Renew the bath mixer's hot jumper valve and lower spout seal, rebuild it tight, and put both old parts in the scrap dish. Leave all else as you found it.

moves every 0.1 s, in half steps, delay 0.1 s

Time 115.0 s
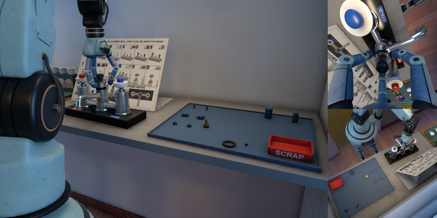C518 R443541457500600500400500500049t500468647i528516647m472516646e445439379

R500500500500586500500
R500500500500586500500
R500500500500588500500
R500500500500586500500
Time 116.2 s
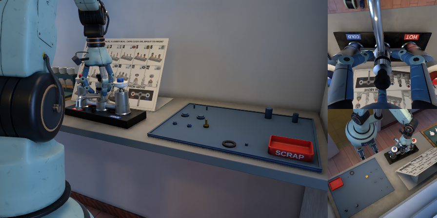C518 R443549457500600500450500587049t500468647i528516647m472516646e445440382

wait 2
Rt500505500i495497500m504498500
hold
Rt500505500i495497500m504498500
Rt500505500i495497500m504498500
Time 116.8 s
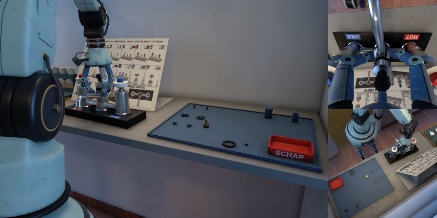C518 R443549457500600500450500587043t500471647i525514647m474515646e445440382

Rt500505500i495497500m504498500
Rt500505500i495497500m504498500
Rt500500499i500500499m504498500
Rt500506497i492495496m506496497
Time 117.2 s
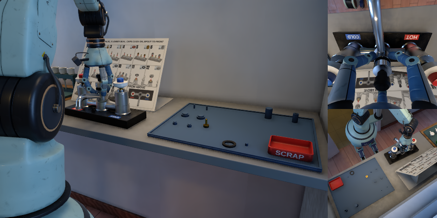C518 R443549457500600500450500587035t500475647i522513648m478513647e445440382

Rt500516493i479488489m519489491
Rt500521491i474485485m523487487
R500498500i475486486
R500494500
R500490500
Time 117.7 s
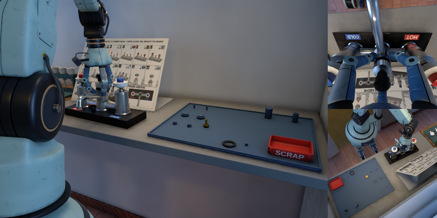C518 R443549457500600500450500587031t500477646i520512646m479512646e445440382

R500488500
R500488500
R500490500t500521490i473484484m525485485
R500490500t500523488i471482481m528483482
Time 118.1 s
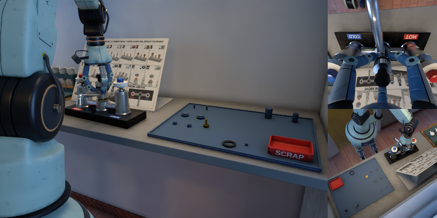C518 R443548457500600500450500587031t500477646i520512646m479512646e445440381

R500488500t500526486i468481477m530482479
R500484500i468481478
R500476500
R500462500m530482480
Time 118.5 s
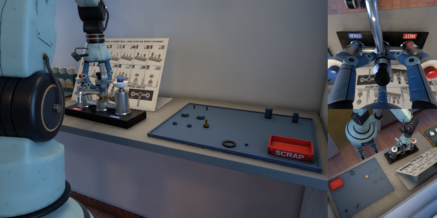C518 R443545457500600500450500587030t500477646i520512646m480512646e445439380

R500452500
R500446500
R500442500
R500442500
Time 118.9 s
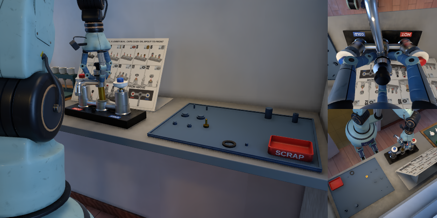C518 R443536457501600500450500587030t500477646i520511646m480512645e445438376

R503444499
R516450500499502502500
R538460502
R562478501
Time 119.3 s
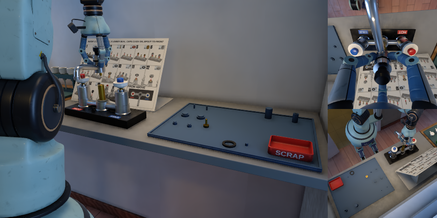C518 R444524457500600500451500587030t500477646i520511646m480512645e445437372

R582500502500502500500
R594516502
R597526504498502499500
R599532505499504497500
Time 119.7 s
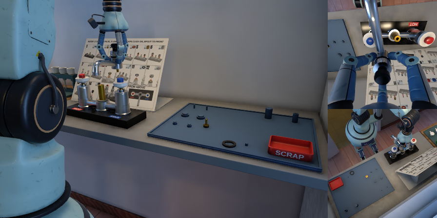C518 R461523457499600500452499588030t500477646i520511646m480512645e447437373

R598536502
R597534501500502500500
R598534502500504500500
R600534503
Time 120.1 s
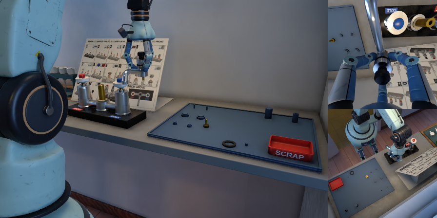C518 R483530457499600500454499589030t500477646i520511646m480512645e452440380

R597534504499502497500
R600534503499504497500
R598534502m528481481
R598534502501504498500
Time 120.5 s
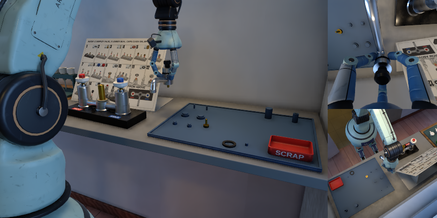C518 R505538458499600500456500590030t500477646i520511646m480512645e461446388

R597534504
R597534504498502499500
R597536504498502499500
R593540503501504498500
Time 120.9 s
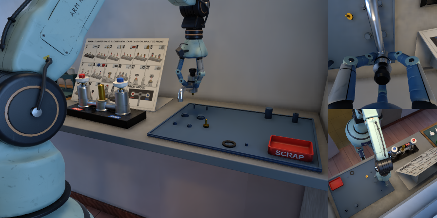C518 R527546458499600500458500591030t500477646i520511646m480512645e473455395

R584544503
R566546502
R540550503
R518544501
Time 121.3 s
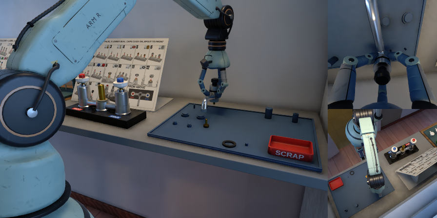C518 R546557458499600500460500591030t500477646i520511646m480512645e487468401

R504532500
R500520500
R499514502
R499508502
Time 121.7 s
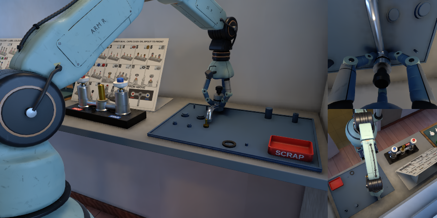C518 R547564458500600500460500591030t500477646i520511646m480512645e488470402

hold
hold
hold
hold
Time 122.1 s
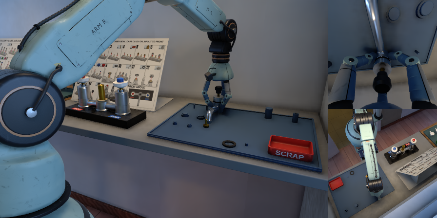C518 R547565458500600500460500591030t500477646i520511646m480512645e488470402

Rt500514494i482490491m516490492
Rt500501500i499500500m501500500
R500496500t500498500i502501500m498501500
R500494500t500496500i503502500m497502500
R500486500t500493500i507504500m494503500
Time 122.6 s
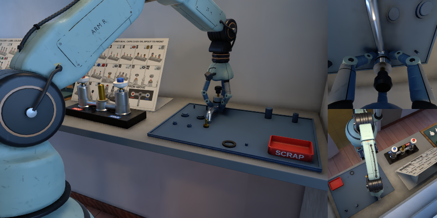C518 R547564459500600500460500591035t500475647i522513647m478513646e488470402

R500474500t500492499i507504499m493503500
R498454499t500495500i505503500m496502501
R498438499
R500426500i499500500
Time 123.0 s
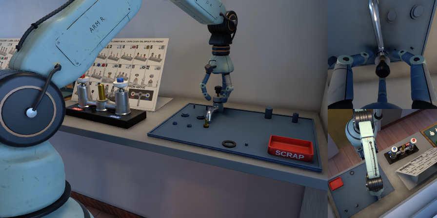C518 R547557459500600500460500591049t500467646i529516647m472516646e487468401

R501428498i499500500
R501442498
R500462500
R500482500
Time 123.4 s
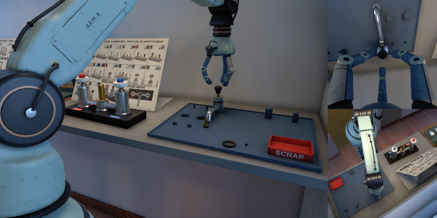C518 R547542458500600500460500591049t500468646i528516647m472516647e485465398

R500494500
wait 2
Rm499500500
Rt500493503i506503502m494504502
Rt500477505i520511504m480512504
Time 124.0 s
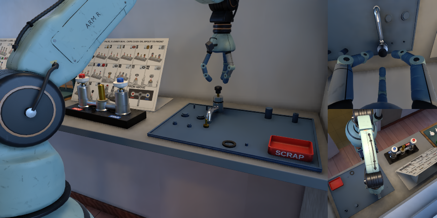C518 R547541458500600500460500591049t500467646i528516647m472516647e485465398

Rt500461502i534520502m466520502
Rt500461498i537521498m464521498
Rt500474496i526515496m474515496
Rt500484496
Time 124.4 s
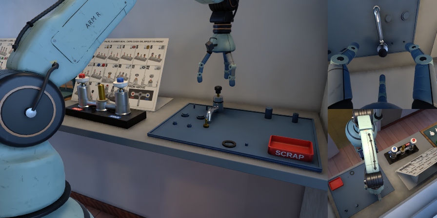C518 R547541458500600500460500591129t500427649i563536649m438536650e485465398

hold
Rt500496499
Rt500501500m499500499
R497500501t500509501i495497500m506496500
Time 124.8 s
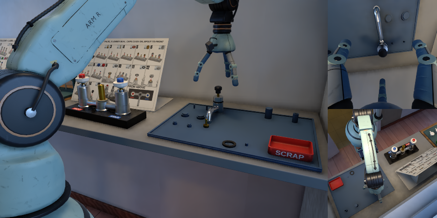C518 R547541458500600500460500591142t500417646i570541647m430541647e485465398

R486498501t500514500i490494499m510494499
R470494499t500512500
R448490498t500509499i491495499m509495499
R431486499t500506500i490494500m510494500
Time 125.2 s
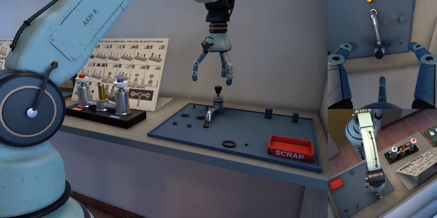C518 R541540458500600500460500591122t500432647i560534646m440535646e480460397

R413482498500498500500i489494500m511494500
R402482498t500505500i489494500m511494500
R395480497499496502500t500506500i489494500m510494500
R395480497499496502500t500508500i489494500m511494500
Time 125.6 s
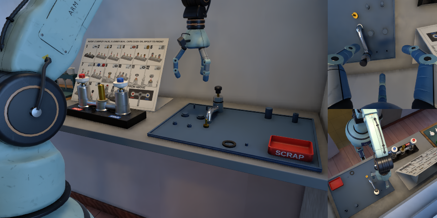C518 R523537458501600501458500591101t500437647i549528646m451528646e471452393

R394480496499496502500t500508500i489494498m511494498
R393480497t500509500i490494494m510494495
R397480498499498502500t500509500i490494490m510494490
R395480497499496502500t500509500i489493488m511493488
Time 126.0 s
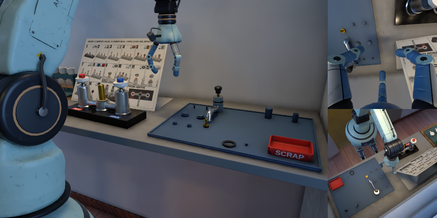C518 R499532458501600500456500590074t500447647i535521643m464521643e459444385

R395480497499496502500t500511496i496497494m508495491
R394480498499496502500t500512491i497498495m503498495
R394480498499496502500t500512488i498499498m502499498
R395480497t500511489
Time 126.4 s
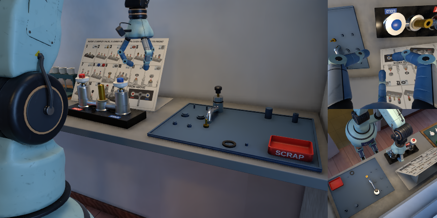C518 R476528457501600500453500589052t500461641i528516634m473515633e451439378

R397482498501498503500t500510497i494497497m507496497
R396484499501496503500t500498503i499500500m501500500
R408492499t500499499
R421504500499498502500t500500497
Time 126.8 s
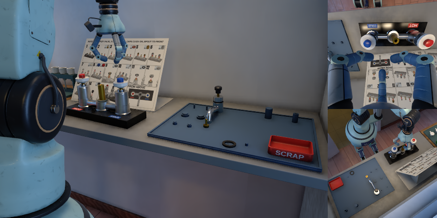C518 R453524457501600500452500587042t500468637i524514632m477513631e446437373

R446518501t500503497i495497498m504497498
R467528501t500508496i487492493m512493493
R486526501t500500499i498499499m502499499
R497518501t500499499i505503502m495503502
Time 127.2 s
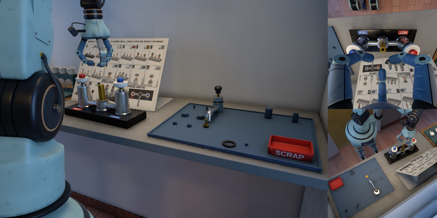C518 R443528457501600500451501587030t500473632i518511629m482511629e445437374

R500510500t500497501
hold
Ri502501501m498501501
hold
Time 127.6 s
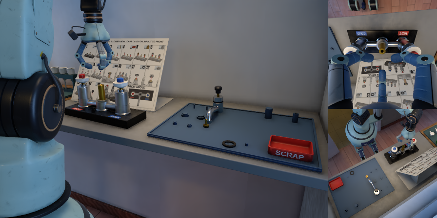C518 R442530457500600500451500587043t500470633i525515632m475515632e445437374

R503502499
R500512500
R499526502
R499546502
R501562503
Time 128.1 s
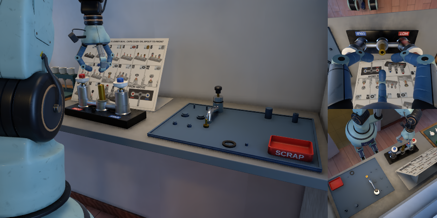C518 R443533457500600500451500587043t500470633i526515633m475515632e445438376

R499572502
R499574502
R500566500
R501554498
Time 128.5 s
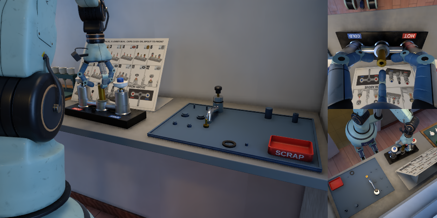C518 R442548457500600500451500587043t500470633i526515633m475515632e445440382

R500536500
R500524500
R500516500
R500510500
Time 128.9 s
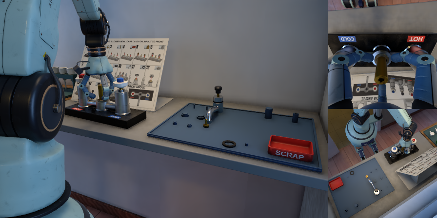C518 R442558457500600500451500587043t500470633i526515633m475515632e445442387

hold
R500502500
hold
hold
Rt500506500i496497500m504498500
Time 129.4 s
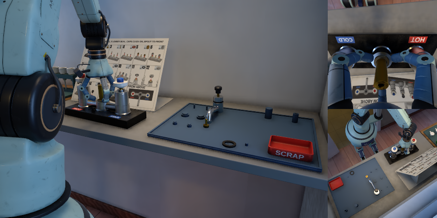C518 R442559457500600500451500587043t500470633i526515633m475515632e445442388

hold
Ri496497500m504498500
Rt500503500i495498500m504497500
Rt500498500i495498500m504497500
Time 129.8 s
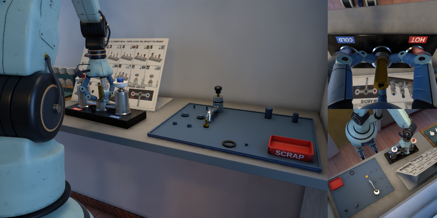C518 R442558457500600500451500587034t500476633i522512633m478513632e445442387

Ri495498500m504497500
Rt500499500i499500500m501500500
Rt500503499i496498498m504498498
Rt500504498i495498497m505498497
Rt500505498i495497497m505497497
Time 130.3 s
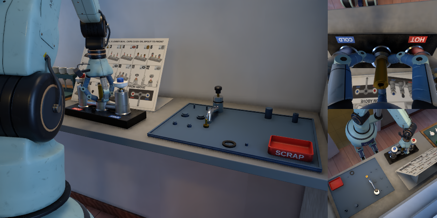C518 R442558457500600500451500587031t500475633i519511633m480511633e445442387

hold
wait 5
R500488500
R500472500
R500460500
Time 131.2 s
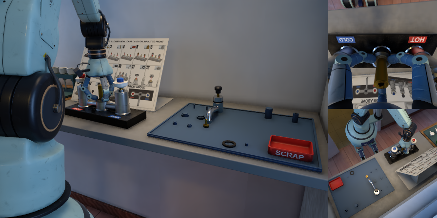C518 R442557457500600500451500587029t500476632i519511633m481511632e445442387

R500454500i493497496m506497497
R500450500
R500452500
R500450500
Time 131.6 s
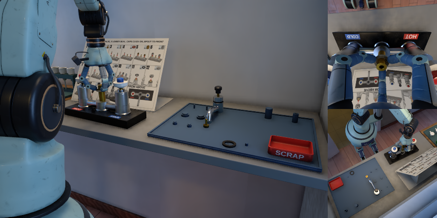C518 R443548457500600500451500587029t500476633i519511633m481511632e445440382

R501452498
R506450497
R514452492
R538462478500504500500
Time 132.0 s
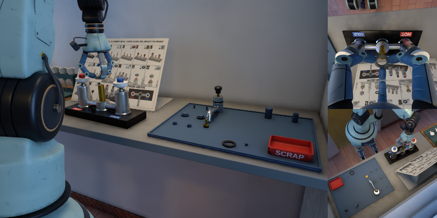C518 R443537457500600500451500587029t500476633i519511633m481511632e445438377

R565474464500506500500
R583484453500506500500
R593492448498506499500t500506497i492496495m507496496
R593498448498508499500i491496495m508495496
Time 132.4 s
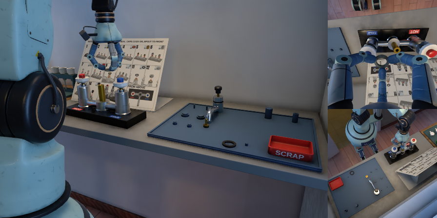C518 R456530450500600501454499589029t500476633i519511633m481511632e446436368

R593502448498510499500t500507496i490495494m509494495
R596504447498510499500
R594508446498510499500
R595510449499510497500
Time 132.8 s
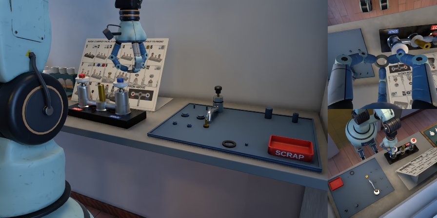C518 R477530438499600500460499592029t500476632i519511633m481511633e445434363

R595512449499510497500
R595514449499510497500
R596518447499510497500
R595518449498510499500
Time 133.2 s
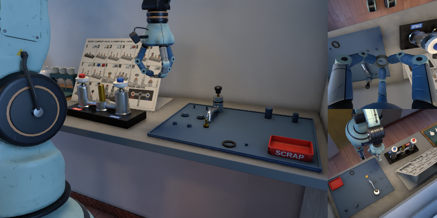C518 R497532426499600501467499594029t500476632i519511633m481511633e447435364

R596518447498512499500
R596520447499512497500
R596520447499510497500
R597518450499510497500
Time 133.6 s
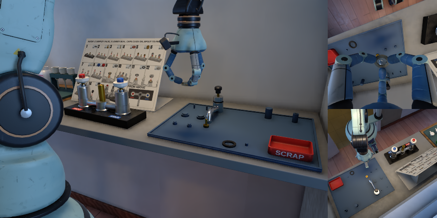C518 R518536414499600501475499597029t500476632i519511633m481511633e453437368

R597518450499510497500
R595518449498510499500
R595520449498510499500
R598520448499510497500
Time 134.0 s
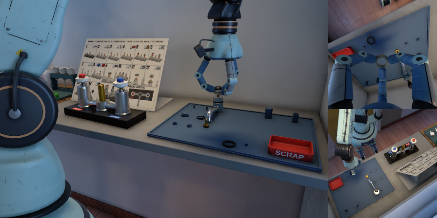C518 R539540403499600501482499598029t500476632i519511633m481511633e466441371

R596520447499510497500
R595520449498510499500
R595522449498508499500
R587528454499506497500i489496494
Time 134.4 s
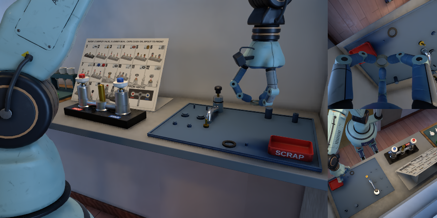C518 R559544391499600500490499599029t500476632i519511633m481511633e481448371

R573532462499506497500
R553536473
R533538482499504497500
R516534493t500506497i491497495m508494495
